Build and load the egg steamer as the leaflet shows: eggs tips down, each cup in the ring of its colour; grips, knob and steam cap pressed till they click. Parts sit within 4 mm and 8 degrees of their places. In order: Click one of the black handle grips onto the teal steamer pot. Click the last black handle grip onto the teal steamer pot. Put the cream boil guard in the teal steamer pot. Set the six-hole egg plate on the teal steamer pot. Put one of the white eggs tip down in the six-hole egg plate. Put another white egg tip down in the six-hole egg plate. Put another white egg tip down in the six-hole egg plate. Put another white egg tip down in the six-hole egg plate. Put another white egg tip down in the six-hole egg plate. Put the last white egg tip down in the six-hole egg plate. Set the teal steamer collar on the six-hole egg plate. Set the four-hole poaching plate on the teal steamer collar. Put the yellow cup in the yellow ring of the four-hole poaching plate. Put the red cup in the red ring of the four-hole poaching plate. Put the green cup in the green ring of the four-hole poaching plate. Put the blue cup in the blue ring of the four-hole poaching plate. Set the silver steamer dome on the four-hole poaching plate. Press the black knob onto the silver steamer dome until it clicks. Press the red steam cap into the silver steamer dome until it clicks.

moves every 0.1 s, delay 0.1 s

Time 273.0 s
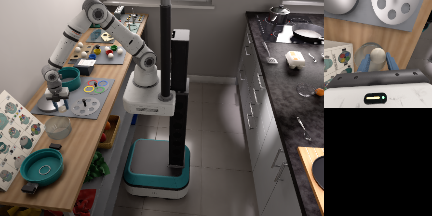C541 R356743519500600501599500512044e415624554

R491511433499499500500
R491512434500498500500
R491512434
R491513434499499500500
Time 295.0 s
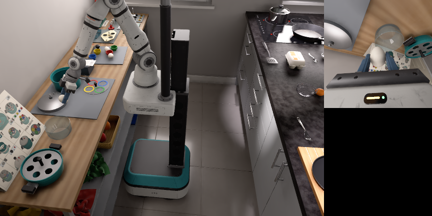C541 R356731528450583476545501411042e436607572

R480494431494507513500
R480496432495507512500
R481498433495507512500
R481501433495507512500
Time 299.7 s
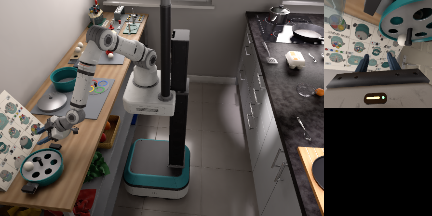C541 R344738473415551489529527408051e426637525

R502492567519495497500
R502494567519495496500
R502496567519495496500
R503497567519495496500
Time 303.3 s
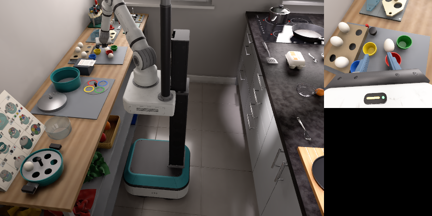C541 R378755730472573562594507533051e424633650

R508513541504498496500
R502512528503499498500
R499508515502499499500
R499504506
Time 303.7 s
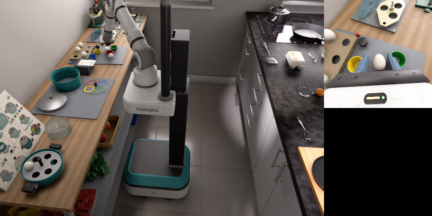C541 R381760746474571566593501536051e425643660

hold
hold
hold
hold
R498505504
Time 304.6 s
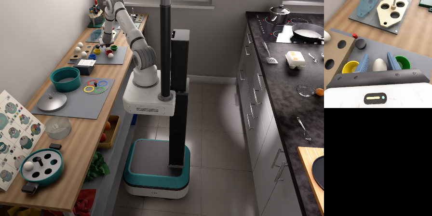C541 R378767752474571566593500536051e423652665

R495515511
R499509502
R503502494
R504499489
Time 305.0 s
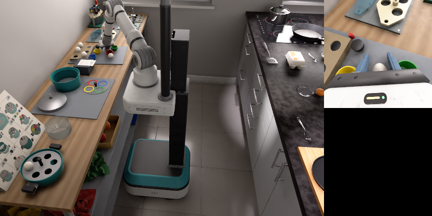C541 R378771754474571566593500537051e422656667

R504500488
R504500489
R504499489
R505500488
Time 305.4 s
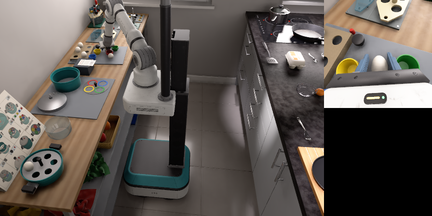C541 R379771749474571566593500537051e423654666

R505500489
R504500490
R503499492
R502500495
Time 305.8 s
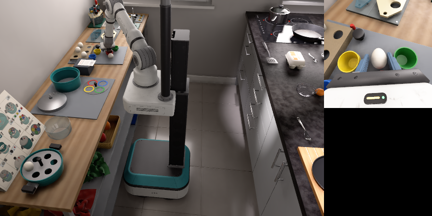C541 R381771745474571566593500536051e423651664

hold
hold
hold
R500499500500500500488
hold
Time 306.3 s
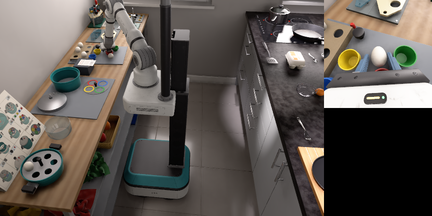C541 R381771744474571566593500537051e423650664

R500500500
hold
hold
hold
R500490500
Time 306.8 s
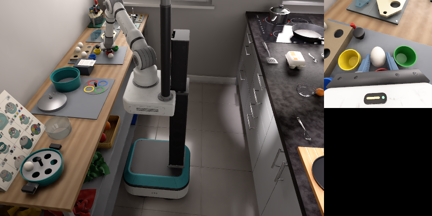C541 R381771744474571566593500537042e423650664

R500477497500499500500
R499465485501496499500
R498460469500492497500
R496465453498489495500
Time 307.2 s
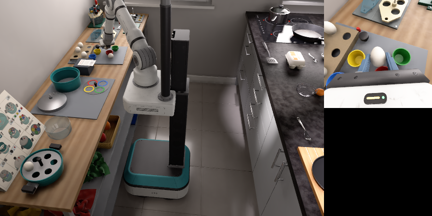C541 R381760739472571565591499540042e425643660

R495474442496486493500
R494481436494483491500
R494485433492482490500
R495488431491481490500
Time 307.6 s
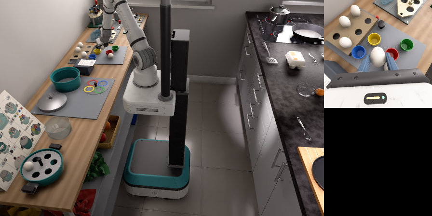C541 R379749714467578553580492560042e428627645

R496491432490479489500
R496493435490479488500
R497494439491480487500
R497494438491478486500
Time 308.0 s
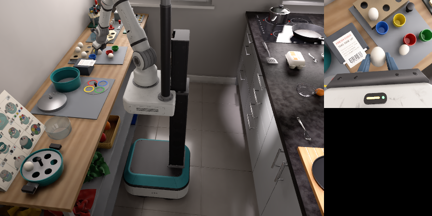C541 R377745685469589532557490582042e431616630

R497494435490475484500
R498494434491474482500
R499495437492473481500
R500496440493473480500
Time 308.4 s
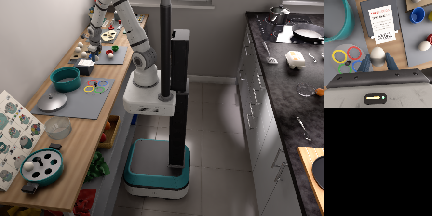C541 R377743657484598512521492597042e432612619

R500496443494473480500
R500496446496472480500
R500496448498472480500
R500496450500472481500
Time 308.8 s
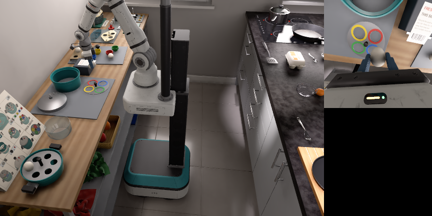C541 R377741633511599504478498598042e427611609

R500495451501472482500
R499495452502471483500
R498496452504470484500
R497497452505470487500
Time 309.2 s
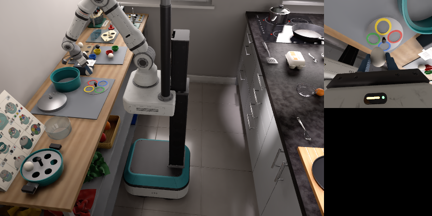C541 R377739609535592521435507576042e417614593

R496496451506470490500
R496496450506469492500
R494497449506468494500
R492498447506467496500
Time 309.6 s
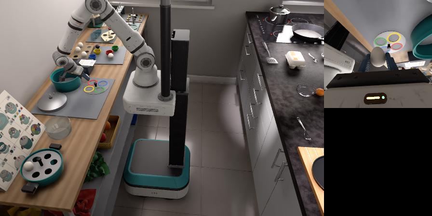C541 R375738589532585542411511544042e415616580

R491498445506468497500
R491497443506468498500
R491498441506468499500
R490498438507469500500
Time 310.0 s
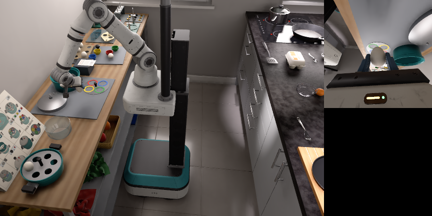C541 R372737565509578561401513497042e417619562

R490499436507470501500
R490499435507471502500
R490499435506473502500
R490500434505475503500
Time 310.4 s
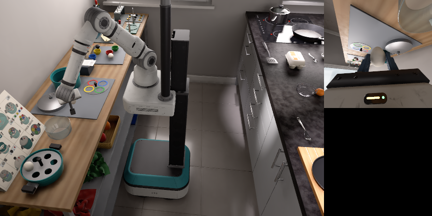C541 R368736536478571567411514456042e422624544

R490501434505477504500
R490501433505479505500
R490501433504480506500
R490502433503482507500
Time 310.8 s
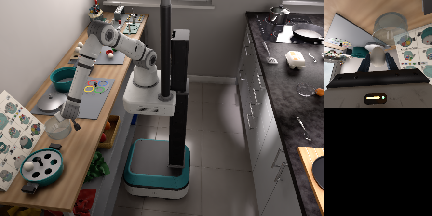C541 R363736503449562559433514427042e429635525

R491503433502484507500
R491504433501485507500
R491506433501486508500
R491508433499487509500
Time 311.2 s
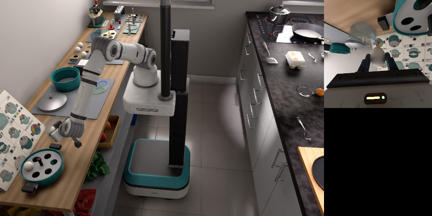C541 R361738477432555549448511415042e431645515

R491510434498488509500
R492513439497490508500
R493517447497493507500
R494519462497495505500
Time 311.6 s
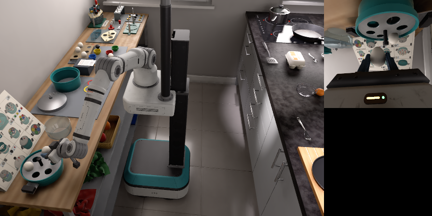C541 R358744447418546535462502408042e435669501

R495519479499497503500
R496513492500498502500
R498506498
R499501500
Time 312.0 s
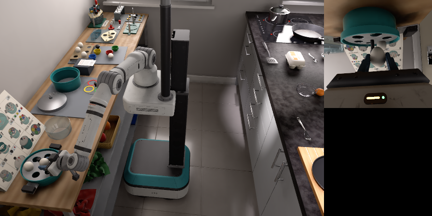C541 R357750441416544532465501406042e435678498

R499499501499500500500
hold
hold
R500505500
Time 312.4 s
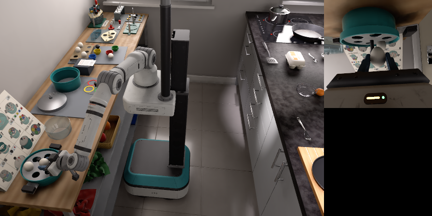C541 R357750441416544531465500406042e435678498

R500512501
R499519501
R499522501
R500521501
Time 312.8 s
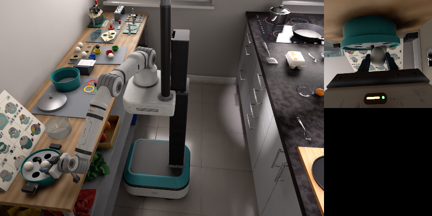C541 R356756441416544532465500406042e434681498

R500516500
R500508500
R500503500
hold
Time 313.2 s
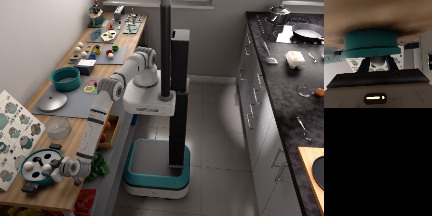C541 R356761441416544531465500406042e434687497

hold
R500501500500500499509
hold
hold
hold
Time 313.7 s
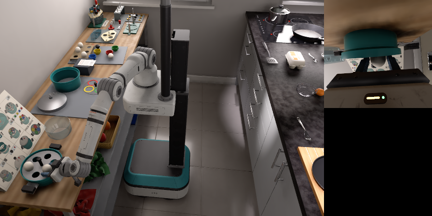C541 R356762441416545531465500406051e434687497

R501497500
R507490497
R514481499501500500500
R520472513506500497500
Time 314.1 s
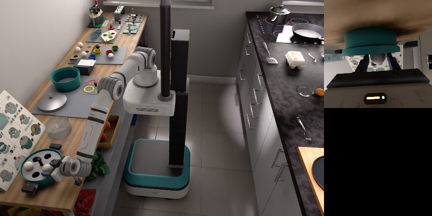C541 R358759440416545531465500406051e434685497

R521468531511501494500
R516474550515503492500
R511483563517505490500
R508488569518507488500
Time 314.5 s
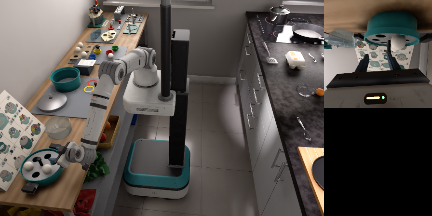C541 R366747460422546543464523410051e437662503

R508490571518508487500
R508492571518509487500
R508494571517510486500
R507495571516511485500
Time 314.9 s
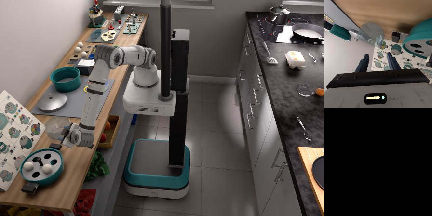C541 R369743486435546561461549422051e434652509

R507495571516512484500
R508496571515513483500
R509497571514514483500
R510497571513516482500
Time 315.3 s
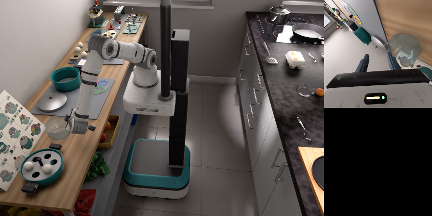C541 R373742521462542582466576445051e425643520

R510497570511518480500
R511498569509519480500
R511498569508520480500
R512498568505523479500
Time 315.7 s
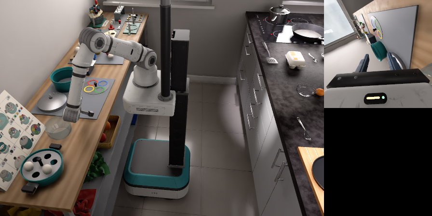C541 R378741551498536593478591465051e413641531

R512499566502525479500
R512499565500526480500
R512499563498527481500
R512500560495529482500
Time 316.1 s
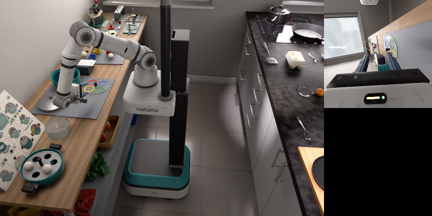C541 R382740579543529585495595470051e397642551

R511501558492529485500
R511501555490529488500
R510501553489529490500
R509501553487530492500
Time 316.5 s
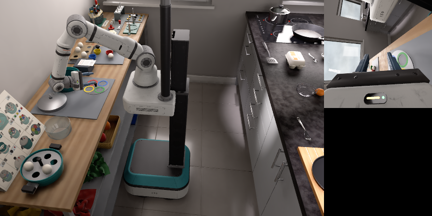C541 R387741603581527553498590457051e386644579

R508502553486530495500
R507503554485529498500
R506503554485529500500
R505504555485528503500
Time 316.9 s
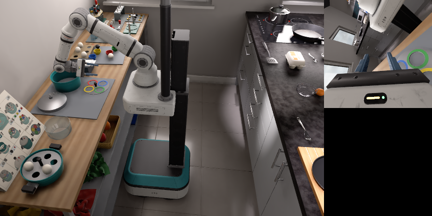C541 R389742624595530511482581444051e385647603

R505505557485527507500
R504505558486525510500
R503505559488523511500
R501506560490521513500
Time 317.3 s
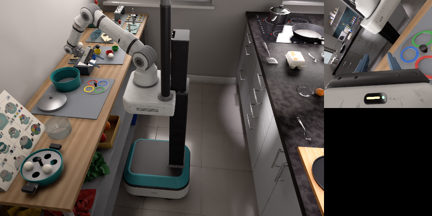C541 R391744650586537467450563441051e392652633

R501507561491519515500
R501507561493517517500
R501508562495514518500
R500509563498512519500
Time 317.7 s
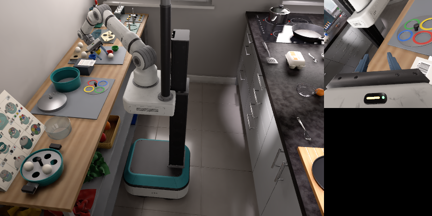C541 R391746677562549439422541453051e404661655

R500511563501511519500
R500512564503509519500
R500514563505506519500
R500517557507504518500
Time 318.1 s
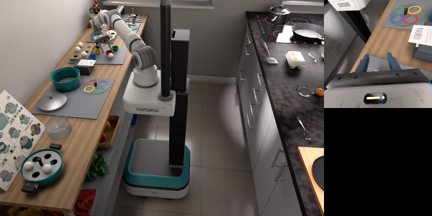C541 R391751705536564432407516466051e415675671

R499518548508503515500
R499519532507502510500
R498518516504501505500
R498510505
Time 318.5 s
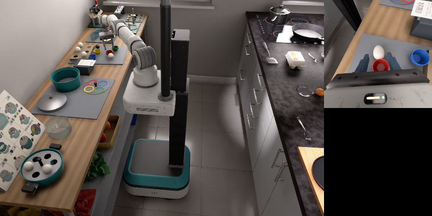C541 R392759723519576438404500471051e423697679

hold
R499500499
hold
hold
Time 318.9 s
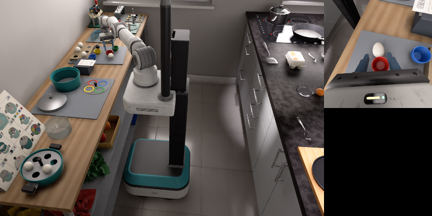C541 R391760724519576438404500471051e423698679

R500501499
R501506496
R502513492500499500500
R503518487
